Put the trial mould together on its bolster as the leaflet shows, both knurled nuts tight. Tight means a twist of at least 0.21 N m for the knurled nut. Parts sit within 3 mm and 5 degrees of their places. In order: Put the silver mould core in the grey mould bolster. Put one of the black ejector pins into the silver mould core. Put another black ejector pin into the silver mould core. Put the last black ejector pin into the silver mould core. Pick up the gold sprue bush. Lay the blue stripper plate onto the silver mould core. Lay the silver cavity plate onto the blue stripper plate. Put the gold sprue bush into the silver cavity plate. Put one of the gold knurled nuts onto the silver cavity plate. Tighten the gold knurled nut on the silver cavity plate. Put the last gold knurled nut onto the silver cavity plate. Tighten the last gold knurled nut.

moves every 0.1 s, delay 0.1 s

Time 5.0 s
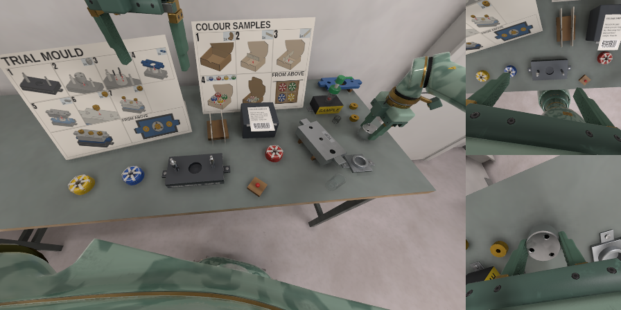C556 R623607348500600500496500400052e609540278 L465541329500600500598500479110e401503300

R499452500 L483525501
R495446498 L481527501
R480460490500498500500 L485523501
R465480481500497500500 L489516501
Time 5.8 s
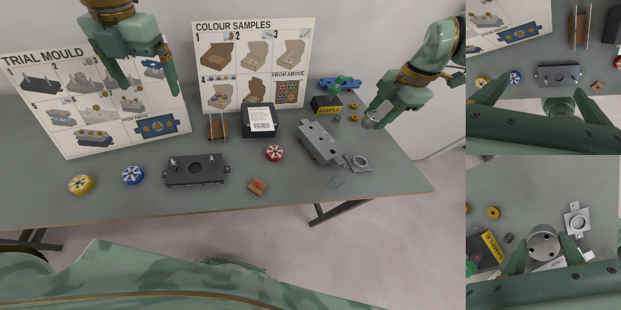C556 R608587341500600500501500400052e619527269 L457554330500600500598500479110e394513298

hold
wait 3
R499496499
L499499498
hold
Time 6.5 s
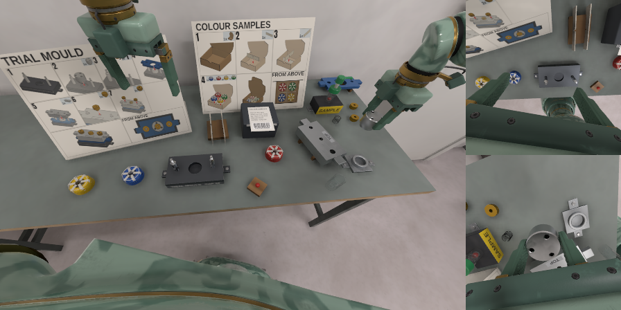C556 R608587341500600500500500400052e619527269 L457554330500600500598500479110e394513298

hold
L500499499
hold
R500495499 L500497499
R499489499e498493499 L499492498e500492497
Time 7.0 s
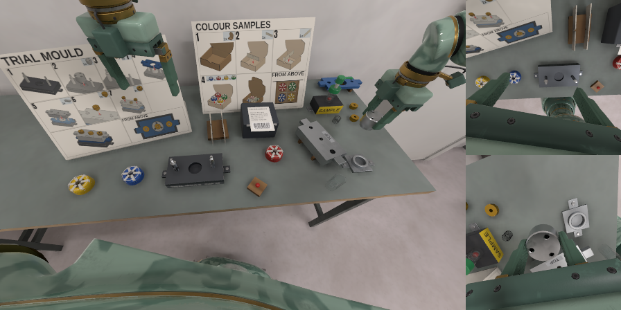C556 R608587341500600500500500400052e619527269 L457553330500600500598500479110e394512298

R499482499e496485498 L499486498e500482494
R499476498e494480498 L499479497501500500500e501476493
R500472498501500499500e494477498 L499474498e502474493
R500474499e493477498 L500476499e502475494
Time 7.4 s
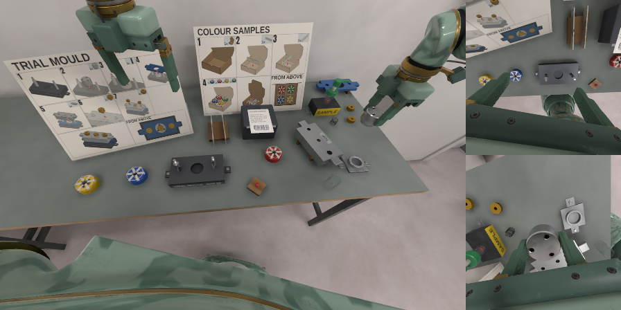C556 R608584343500600501501501400052e617525271 L457551333500600501598500479110e395509298

R500476499e492478499 L500478499e502476495
R499477499e492477499 L499479499e502476495
R500476499e492476499 L499478499e502475494
R500478499e492479500 L499480499e502478495
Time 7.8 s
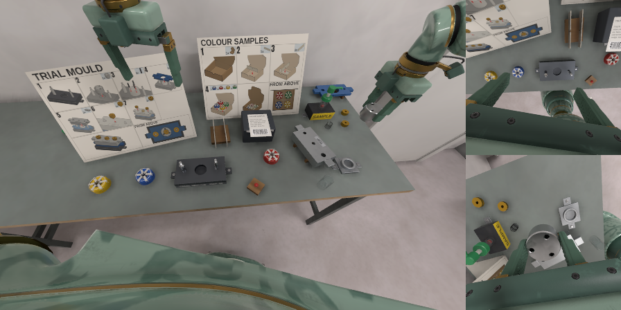C556 R609585347500600501501501400052e615525275 L458552337500600500598500479110e397508300

R500478499e493480500 L500480499e502479496
R499477499e492479500 L500479500e502477496
R499476499e491478500 L500478499e502475495
R500475499500500500500e491477501 L499477499e502475495
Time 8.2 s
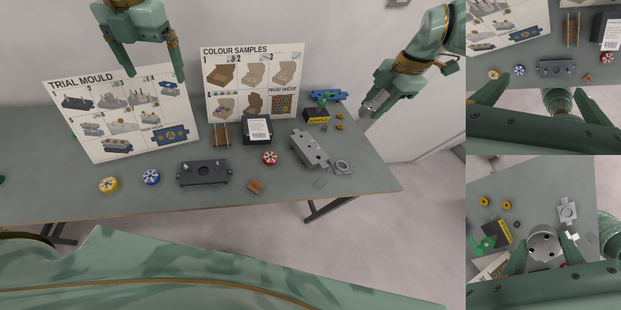C556 R610585351500600501500501400052e612526278 L459552341500600500598500479110e399508302

R500477499e491479501 L499479499e502477496
R500479500e491480501 L500480500e502477497
R500482500e491481501 L500483500e502478497
R499487499500500500500e493486501 L500489500e501484498
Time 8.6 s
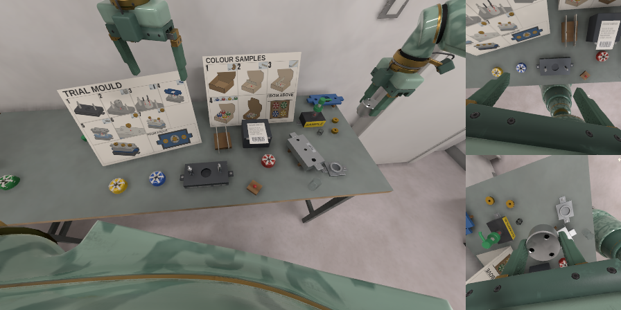C556 R611587354500600500501500400052e609527282 L459554344500600500598500480110e400507303

Re497494501 Le501493499
R500497500
L499499500
L499498499500500500500
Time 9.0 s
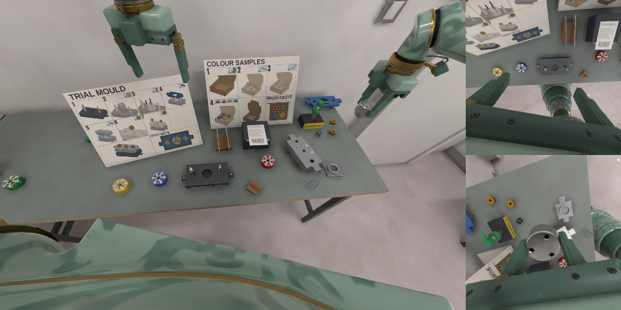C556 R611588355500600500501500400052e608528282 L460555345500600500598500480110e400507304

R499496498 L499498498
hold
B500504498
B500511495
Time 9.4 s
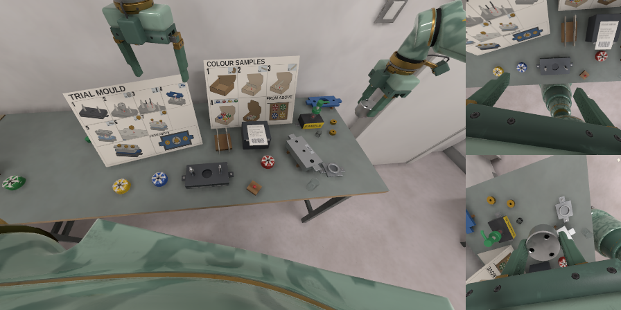C556 R611588355500600500501500400052e608528282 L459555345500600500598500480110e400507304

B500519491
B500527487
B500534483
B500540481
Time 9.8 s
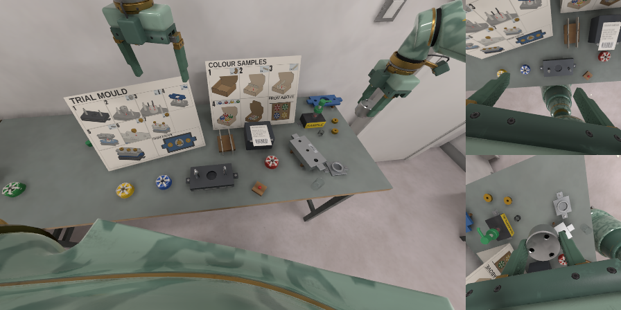C556 R611588355500600500501500400052e608528282 L459555345500600500598500480110e400507304

B500546478
B501550475
B501554474
B501557473
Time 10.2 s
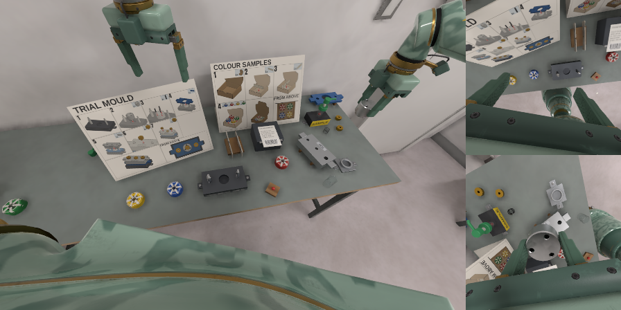C556 R611588355500600500501500400052e608528282 L459555345500600500598500480110e400507304

B501558472
B501558472
B501558472
B500556473
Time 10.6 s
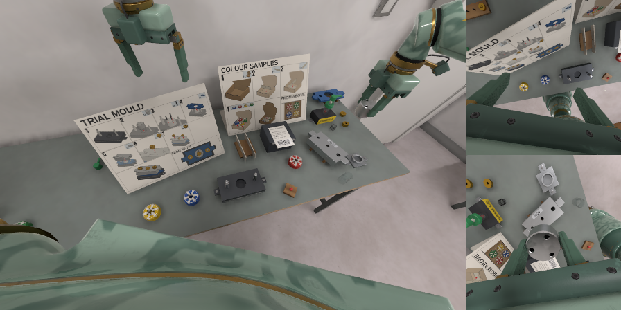C556 R611588355500600500501500400052e608528282 L460555345500600500598500480110e401507304

B500552475
B501548477
B501543479
B500537482
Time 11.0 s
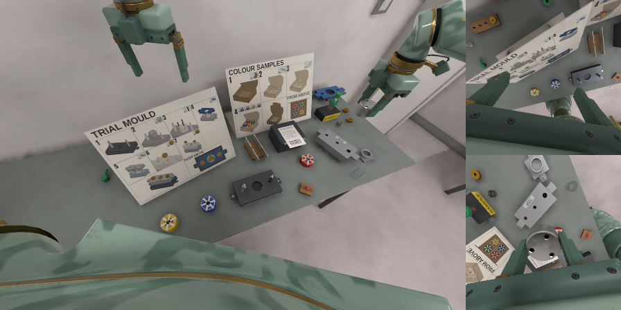C556 R611588355500600500501500400052e609528282 L460555345500600500598500480110e401507304

B500531486
B500523489
B500515493
hold
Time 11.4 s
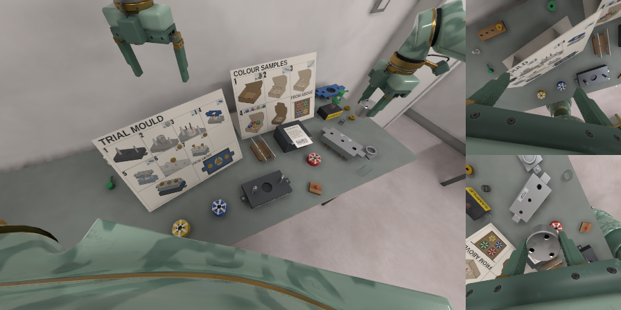C556 R611588355500600500501500400052e609528282 L460555345500600500598500480110e401507304

hold
hold
hold
hold
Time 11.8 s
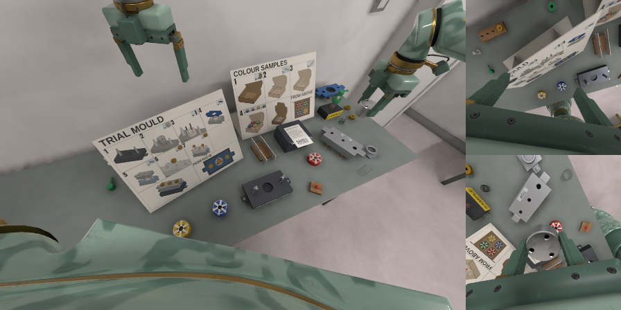C556 R611588355500600500501500400052e608528282 L459555345500600500598500480110e400507304

hold
hold
R488502491500498500500
R474507483500497500500
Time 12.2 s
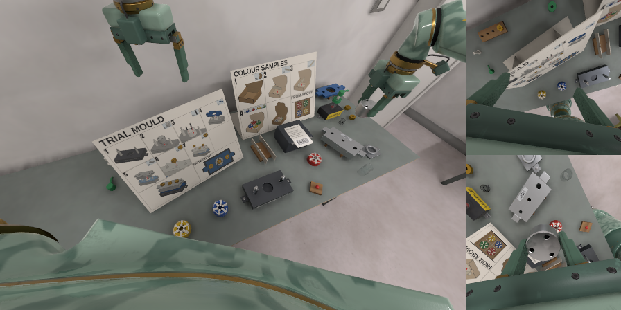C556 R609589354500600500502500400052e609528281 L459555345500600500598500480110e400507304

R463511477500495500500
R457513474500494501500
R454514472500494501500
R454515471500494501500
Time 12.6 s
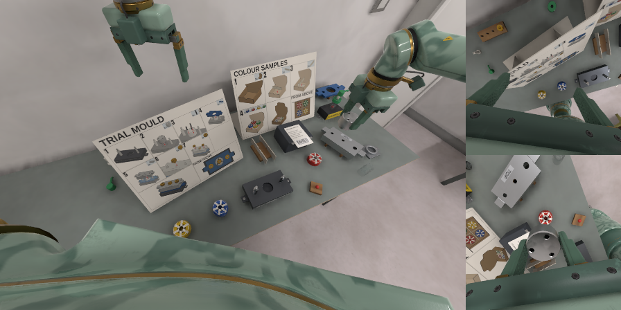C556 R592595344500600501510501400052e616529276 L460555345500600500598500480110e401507304

R454515471499494500500
R455515472499494500500
R454515472500494501500
R454515472500494501500
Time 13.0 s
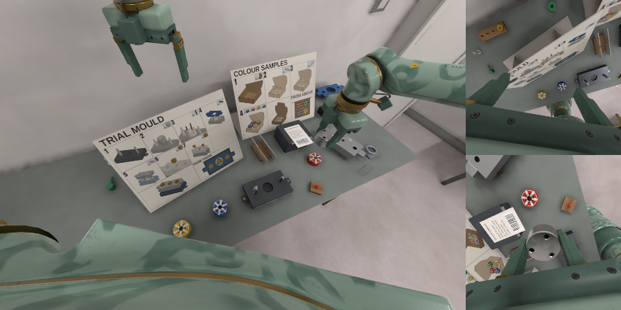C556 R572603332500600501519501402052e616532276 L460555345500600500598500480110e401507304

R455515472500494500500
R455515472499494500500
R454515472499493500500
R455515472500493501500
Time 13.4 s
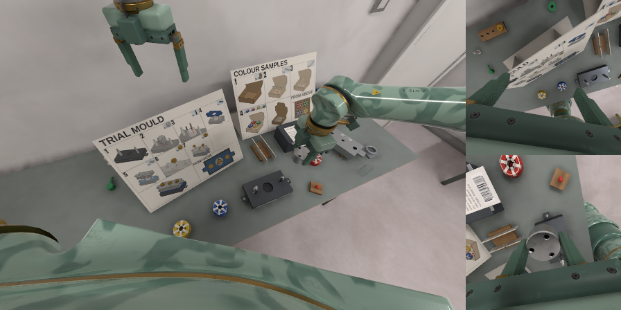C556 R552611321501600500528500404052e610536281 L460555345500600500598500480110e401507304

R460516474500494501500
R466518478500495500500
R477520486500497500500
R487522492
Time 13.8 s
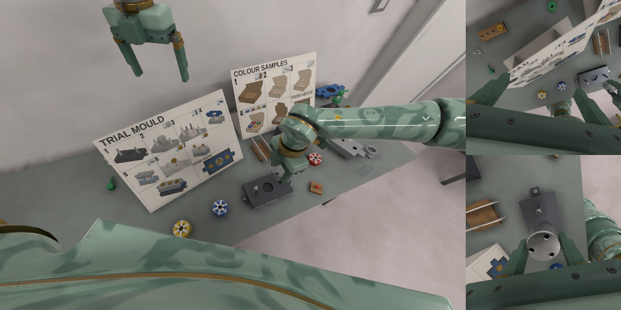C556 R538620312501600501535500406052e602542287 L460555345500600500598500480110e401507304

R495523496
R499523498
R500522499
R500519499
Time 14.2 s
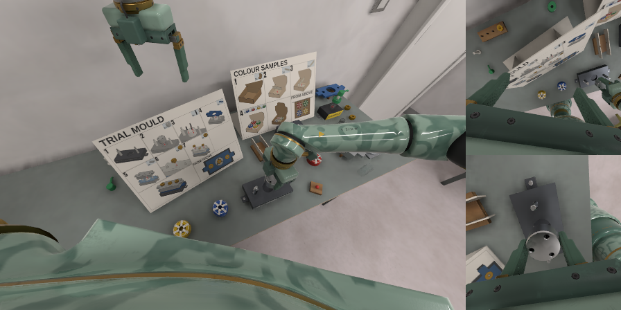C556 R536631311500600500535500406052e599549287 L460555345500600500598500480110e401507304

R500510499
hold
R500498499
hold
R500499499
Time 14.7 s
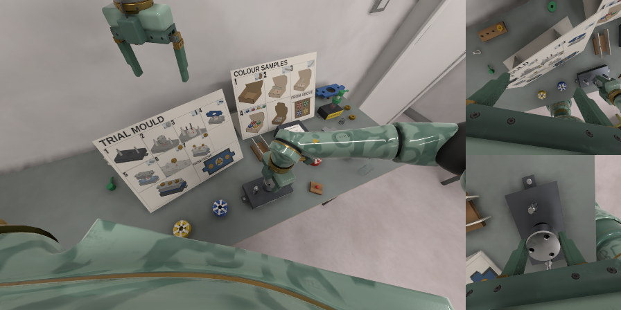C556 R536634311500600501535500406052e599551287 L460555345500600500598500480110e401507304

R499503500
R499507501
R499508501500501500500
R499506501
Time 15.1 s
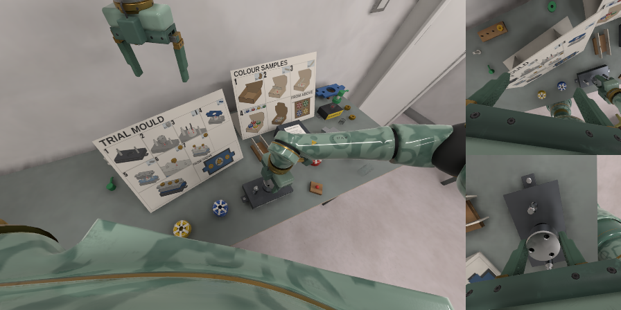C556 R536637311500600500535500406052e598553287 L460555345500600500598500480110e401507304

R499504500
R499503500
R500504500
R500505499
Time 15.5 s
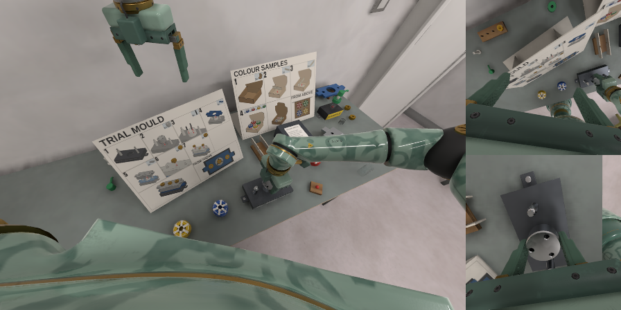C556 R536640312500600500534500406052e597555287 L460555345500600500598500480110e401507304

R500505499
R500505499
hold
R500501499
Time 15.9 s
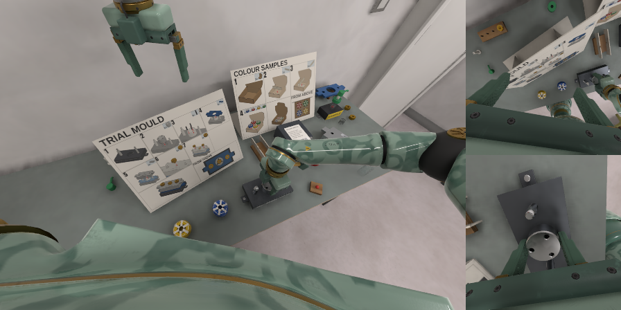C556 R536642312500600501534501406052e597557287 L460555345500600500598500480110e401507304

hold
hold
R500500499
R500500500500500500511
hold
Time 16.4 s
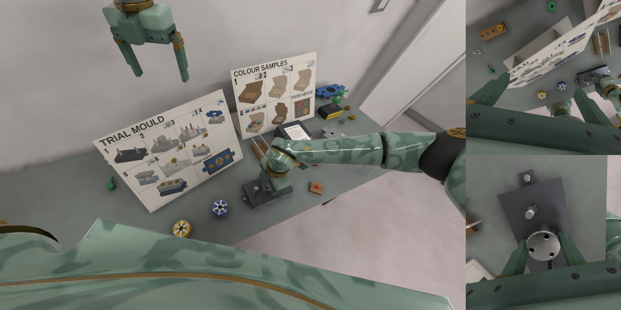C556 R536642312501600501534500406057e597557287 L460555345500600500598500480110e401507304

hold
R500499499
hold
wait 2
R500485500 L491510503501501500460
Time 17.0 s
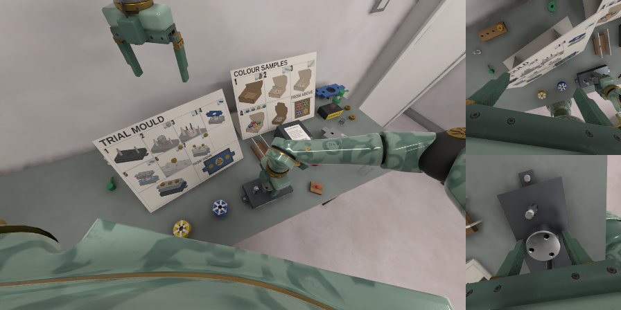C556 R536642312500600501534500406063e597557287 L460555345500600500598500480110e401507304

R502469499 L482522506503502499460
R509460496500501500500 L474532509504503499460
R519460493499502500500 L469537511504503499460
R534475488499503500500 L468539511504503499465
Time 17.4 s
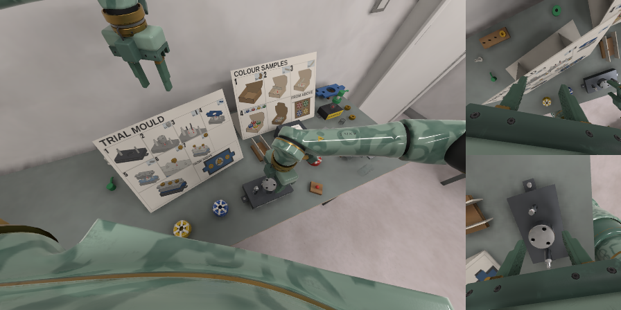C556 R540627310500600501533501405063e604546285 L449568349502600505597500476030e393517301

R546493483500505500500 L468540511505503499500
R552503481500506500500 L468540512505503499500
R553505481499506500500 L468539512505503499500
R552505482499505500500 L467539512505503499500
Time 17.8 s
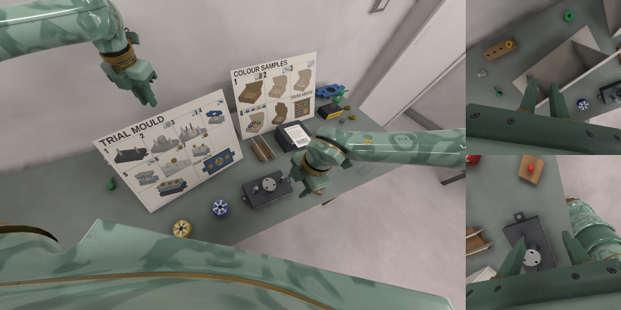C556 R561626303500600501525501403063e620543271 L435585354504599511596500472020e384529296

R552505481499505499500 L467540512505503499500
R552505481500505499500 L467540512505503499500
R552505481500505500500 L467540512505503499500
R552505482499505500500 L468539512505503498500
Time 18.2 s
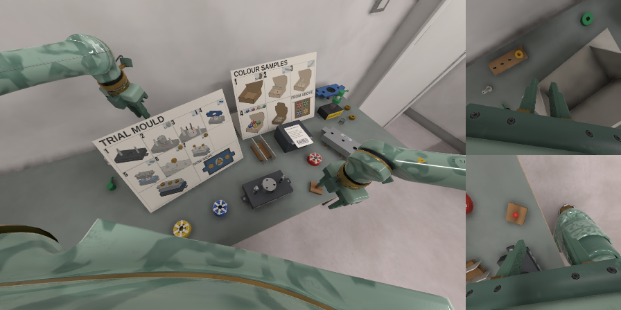C556 R584629295499600501518501402063e633542251 L421603360506598517595500467020e380536291

R552505482499506499500 L468539512505504498500
R551504483500506499500 L467540512505503499500
R548504483500505500500 L467540512505503499500
R539504486500504500500 L469539512505503498500e503511503
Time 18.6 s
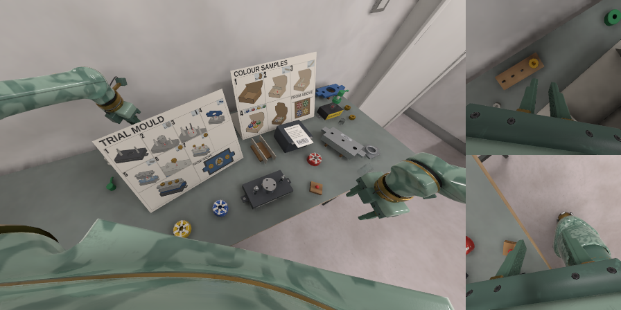C556 R606631287499600501510501400063e639541232 L407620365509597522593500463020e379542289

R528503489499503499500 L471537511505503498500
R515501495 L479531508
L489524504502501500500
R501500500 L497513502
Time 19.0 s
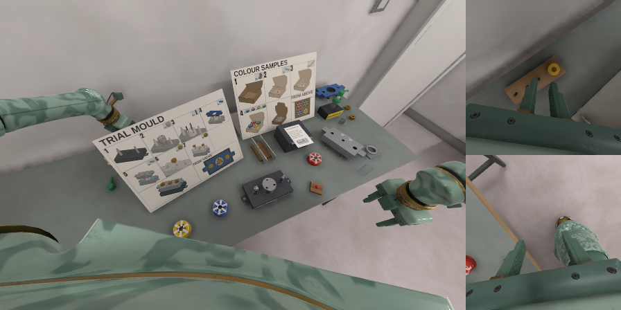C556 R614631284500600500507500400063e639540227 L398634368512596526591500460020e381547291

L500504501
hold
hold
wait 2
L501499501
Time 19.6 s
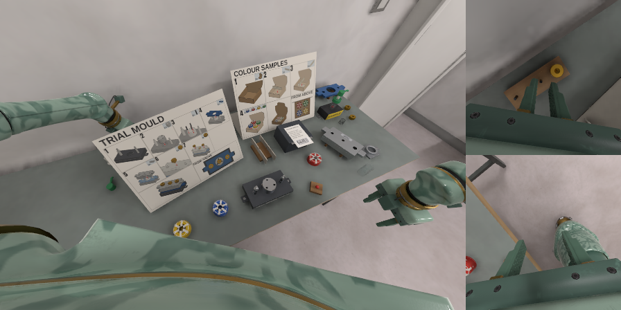C556 R614631284500600500507500400063e639541227 L398635369512596527591500460020e381548291

hold
hold
hold
L499509500
L497517500
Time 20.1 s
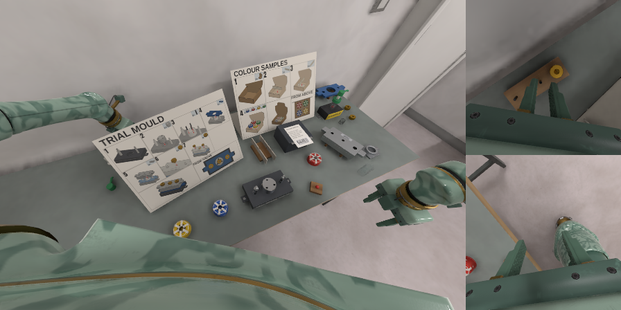C556 R614631284500600500507500400063e639541227 L398636369512596527591500460020e382549292

L498519500
L499516500
L499511499
L500507500
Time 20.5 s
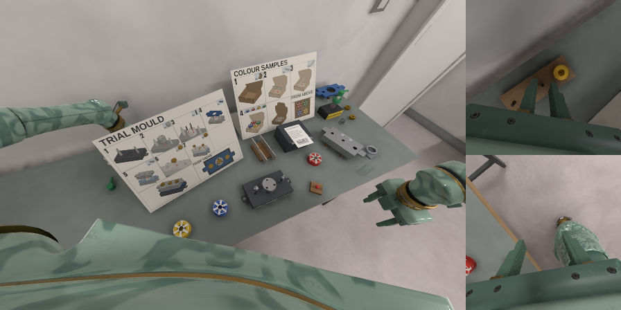C556 R614631284500600500507500400063e639541227 L397643369512596527591500460020e384552294

hold
hold
hold
L500500499500500500480
hold
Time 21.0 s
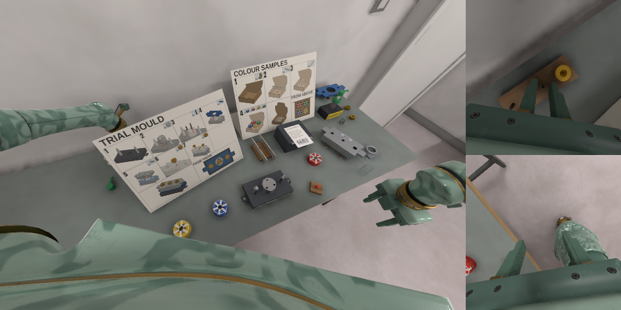C556 R614631284500600500507500400063e639541227 L397645369512596527591500460020e385553294

hold
L500499500
hold
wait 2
L500485500
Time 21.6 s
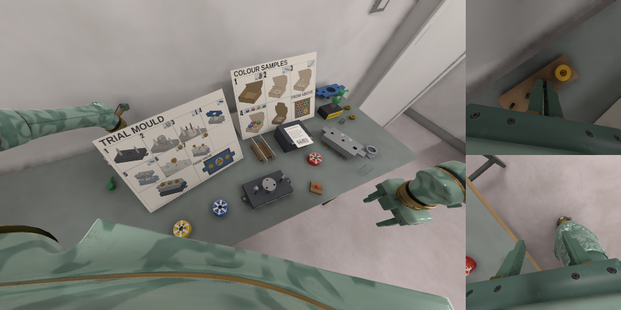C556 R614631284500600500507500400063e639541227 L397645369512596527591500460005e385553294

L501469500
R500499499 L504456498
L509450497
L518450496
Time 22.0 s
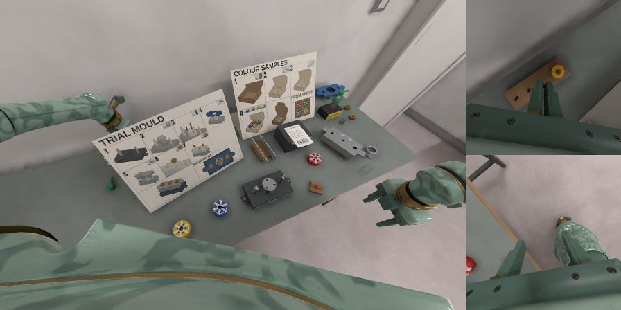C556 R614631284500600500507500400063e639540227 L398631369511596527592501460005e379545289

L526453494e493480493
L530454493
L532455492500500499500
L532456492
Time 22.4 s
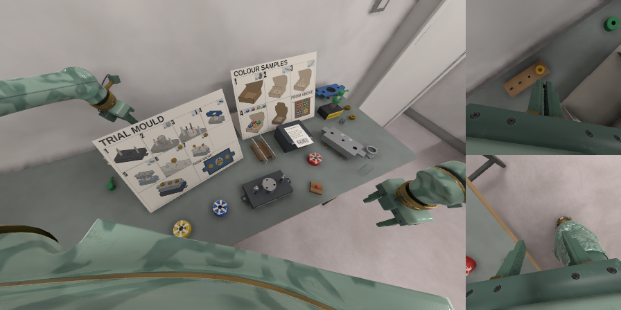C556 R614631284500600500507500400063e639540227 L409610366511595528591501460005e377538286

L532456492
L533456491499500500500
L535458490
L538462487
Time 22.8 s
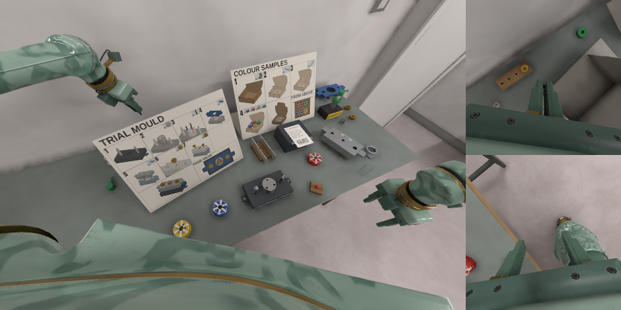C556 R614631284500600500507500400063e639540227 L423591362511595528592501460005e377534287

L541467483
L544472480
L546477477
L547484474e514485516
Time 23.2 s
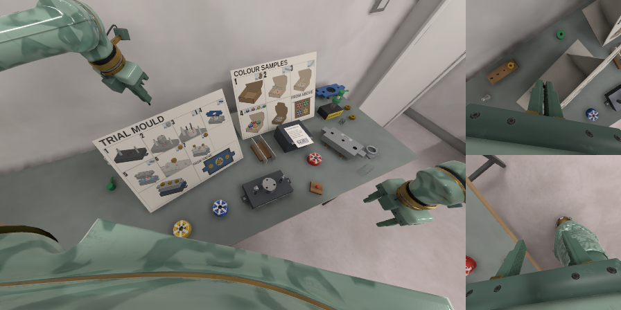C556 R614631284500600500507500400063e639540227 L441578355511595528592501460005e381529292

L548491473e517485517
L547499472e519489519
L547507472e521493521
L545515473e525495523
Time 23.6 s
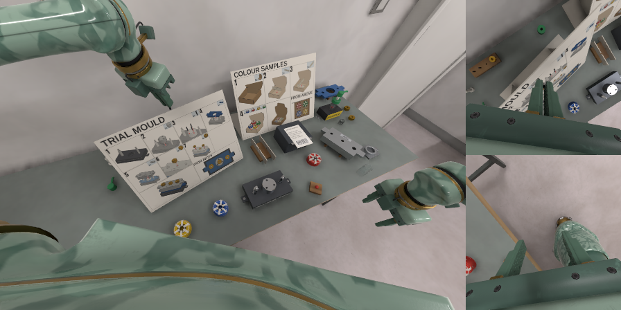C556 R614632284500600499507499400063e639541227 L461576343511595528592501460005e390524301

L543521473
L541526474499501499500
L539529475
L540530477
